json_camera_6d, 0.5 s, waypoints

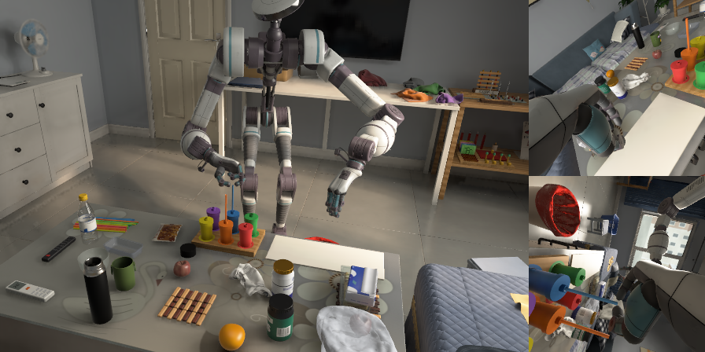R -130 39 1668, 20 72 -66, 98 -10 19, 5, tips 24 40 133, 27 76 135, 9 54 92. L 275 129 1556, -3 91 41, 60 -31 74, 21, tips 21 -37 153, 30 -79 155, 6 -79 155. Camera 967, 3 -91 -41
{"right": {"position": [-0.130, 0.039, 1.668], "rotation": [-0.069, 0.687, 0.724, 0.977, -0.101, 0.189], "gripper": 0.005, "thumb": [0.024, 0.040, 0.133], "index": [0.027, 0.076, 0.135], "middle": [0.009, 0.054, 0.092]}, "left": {"position": [0.275, 0.129, 1.556], "rotation": [-0.801, -0.269, 0.535, 0.598, -0.310, 0.739], "gripper": 0.021, "thumb": [0.021, -0.037, 0.153], "index": [0.030, -0.079, 0.155], "middle": [0.006, -0.079, 0.155]}}

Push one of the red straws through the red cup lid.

{"right": {"position": [-0.136, 0.024, 1.675], "rotation": [-0.063, 0.686, 0.725, 0.978, -0.103, 0.183], "gripper": 0.004, "thumb": [0.024, 0.041, 0.133], "index": [0.027, 0.076, 0.135], "middle": [0.009, 0.054, 0.093]}, "left": {"position": [0.275, 0.130, 1.556], "rotation": [-0.801, -0.269, 0.535, 0.598, -0.310, 0.739], "gripper": 0.022, "thumb": [0.021, -0.037, 0.153], "index": [0.030, -0.079, 0.155], "middle": [0.006, -0.079, 0.155]}}
